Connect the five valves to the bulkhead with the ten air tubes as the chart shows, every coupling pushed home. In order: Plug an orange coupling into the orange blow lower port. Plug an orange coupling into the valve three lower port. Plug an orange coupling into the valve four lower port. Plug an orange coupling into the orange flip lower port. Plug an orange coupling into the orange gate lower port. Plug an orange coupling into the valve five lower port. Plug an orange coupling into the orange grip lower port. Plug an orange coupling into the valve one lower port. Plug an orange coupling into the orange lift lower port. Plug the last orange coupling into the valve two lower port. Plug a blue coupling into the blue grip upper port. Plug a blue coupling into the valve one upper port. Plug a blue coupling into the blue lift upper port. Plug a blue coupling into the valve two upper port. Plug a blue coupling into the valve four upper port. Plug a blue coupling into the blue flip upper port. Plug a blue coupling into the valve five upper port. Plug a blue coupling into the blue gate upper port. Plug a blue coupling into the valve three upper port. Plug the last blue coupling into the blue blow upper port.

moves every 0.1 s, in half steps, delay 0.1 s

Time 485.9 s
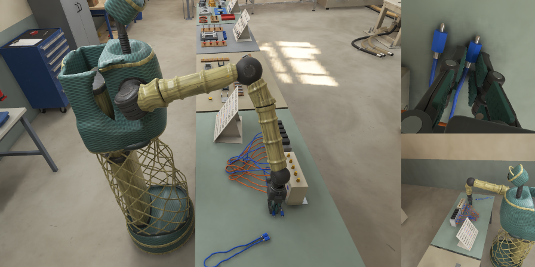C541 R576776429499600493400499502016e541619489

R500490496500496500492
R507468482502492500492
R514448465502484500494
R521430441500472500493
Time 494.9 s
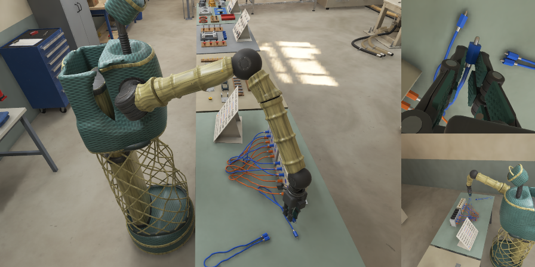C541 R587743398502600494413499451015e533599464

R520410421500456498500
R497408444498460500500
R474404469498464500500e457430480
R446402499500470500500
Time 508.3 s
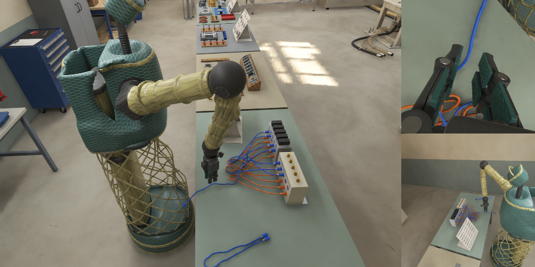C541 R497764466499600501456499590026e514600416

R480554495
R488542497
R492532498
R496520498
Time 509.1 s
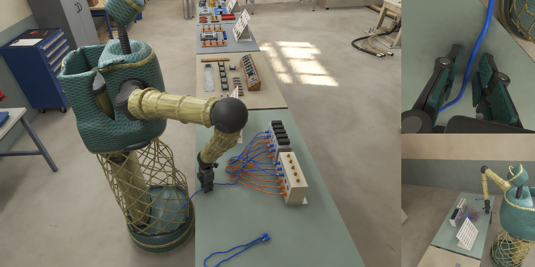C541 R493777465499600501454499589026e515615408

R500500500500500500474
hold
hold
hold
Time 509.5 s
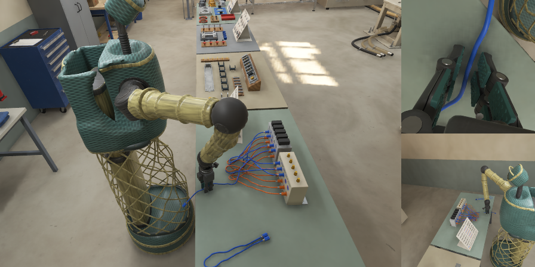C541 R493777465499600501454499589005e515615408

hold
hold
hold
R500494502
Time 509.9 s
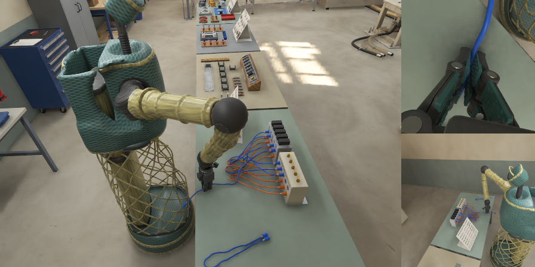C541 R493777465499600501454499589005e515615408

R502488502
R504476500500498500500
R508462500
R512446501500496500500
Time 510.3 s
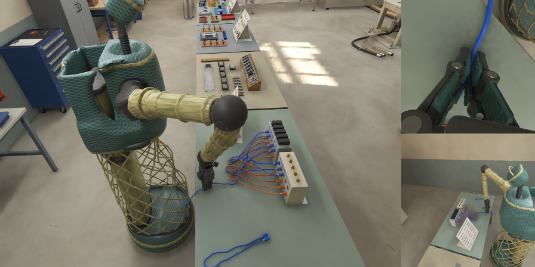C541 R494773465500600501454499589005e513609410

R516436501500494500500e494410548
R520434493500492502500
R527440485500488502500
R535452474500480500500
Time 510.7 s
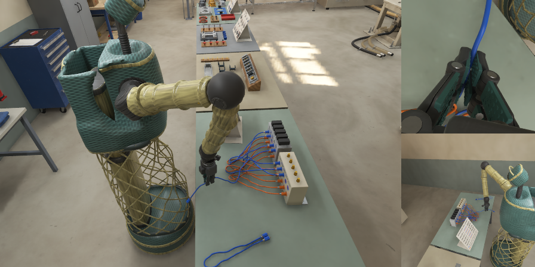C541 R498760464499600501449498586005e511589421

R542464460498472500500
R549480450498466500500
R555492445500462500500
R551506444500462500500
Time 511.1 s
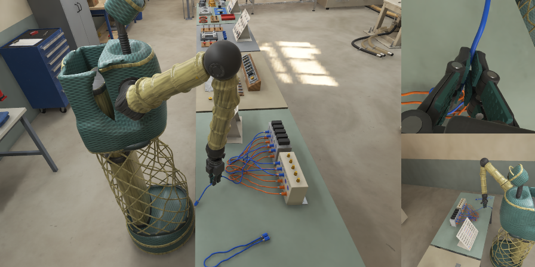C541 R507754454499600501431499573005e511577436

R545520448498462500500
R538538462498464500500
R531548476500466500500
R527552489500474498500
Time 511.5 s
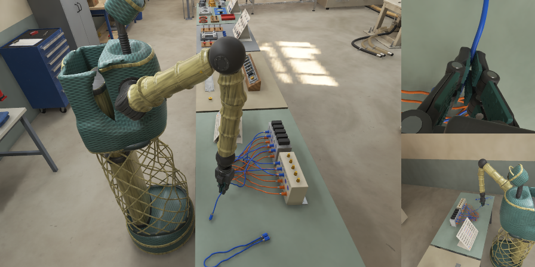C541 R517759445498600500414498551005e517584439

R520550501500482498500
R515546511498488500500
R513542517498492500500
R511536519500494498500
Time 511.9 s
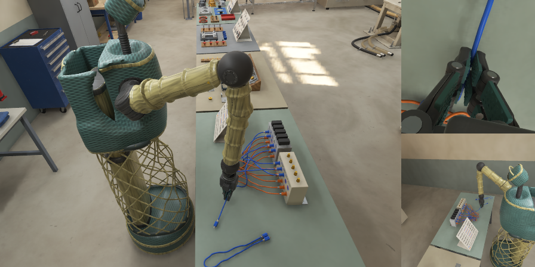C541 R521770445498600500408498539005e524594440

R507528516
R504518508
R502510506500500500500
hold
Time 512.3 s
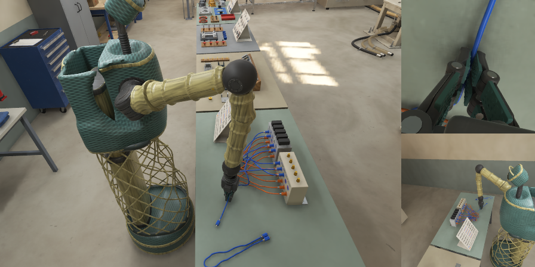C541 R523776448499600500407499537005e526599439

hold
R500500500
hold
R500500500
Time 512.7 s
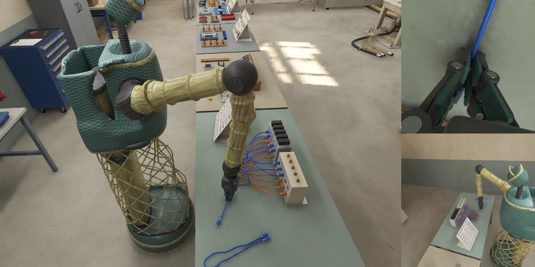C541 R523776448499600500407499537005e526599439

hold
hold
hold
hold
